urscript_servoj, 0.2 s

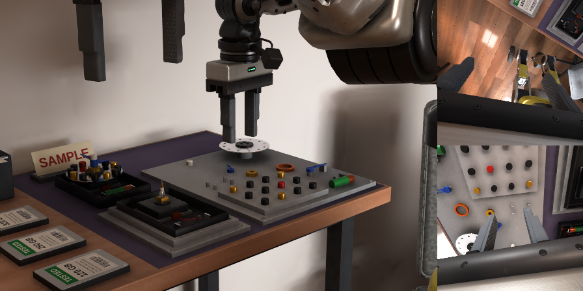R joints 94 36 -99 103 -88 83 -105, 431 -127 952, -1 0 -100, 15 99 0, 43. L joints -8 122 33 126 -51 89 -134, 298 271 1142, 0 0 -100, 0 -100 0, 110. Torso joints 430. Base. Camera -190 824 1266, 55 -79 -28, -82 -57 -1
servoj([1.6408, 0.6335, -1.7316, 1.8064, -1.5360, 1.4403, -1.8280]) # right
rq_move(155) # right
servoj([-0.1335, 2.1233, 0.5691, 2.1910, -0.8967, 1.5461, -2.3320]) # left
rq_move(0) # left
set_torso([0.430])
set_base([0.000, 0.000, 0.0000])

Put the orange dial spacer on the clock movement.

servoj([1.6215, 0.7754, -1.7540, 1.8734, -1.5761, 1.4274, -1.9167]) # right
servoj([-0.1338, 2.1242, 0.5693, 2.1909, -0.8970, 1.5461, -2.3318]) # left
